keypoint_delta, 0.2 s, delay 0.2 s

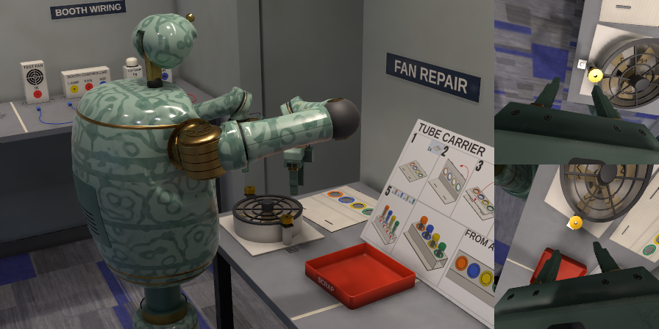R 110 716 1700, 0 100 0, 31 0 95, 61. L -50 753 1977, 0 100 1, 39 1 -92, 61. Base. Camera 911, -1 36 93, 100 4 0

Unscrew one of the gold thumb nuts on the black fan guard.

R492521504447499552550500451 L510515484461500493540501505 B500500500
